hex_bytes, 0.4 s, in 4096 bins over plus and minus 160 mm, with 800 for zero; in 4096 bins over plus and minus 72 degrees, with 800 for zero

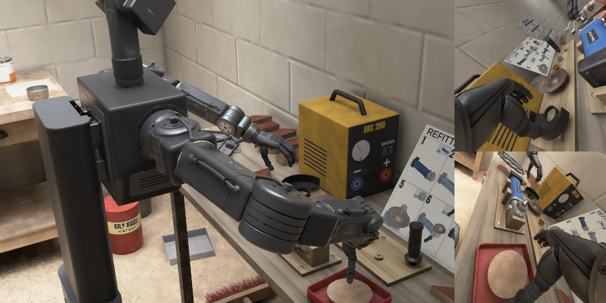R 231 767 1061, 0 100 0, 17 0 98, 81, tips 13 -22 96, 18 101 97, 3 102 98, -11 102 95, -23 97 78. L 122 756 1561, 38 92 -5, -84 37 40, 53, tips 13 -6 104, 18 -71 106, 3 -72 105, -10 -72 102, -23 -78 91. Base. Camera 856, -2 41 91, 100 5 0

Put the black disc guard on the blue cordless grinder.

80080080080080080001380080080080080080080080080080080080080080080084A8DCA11800800800AAC80573E7E08008827ED8008527F580086E8017FC8A4803800800800
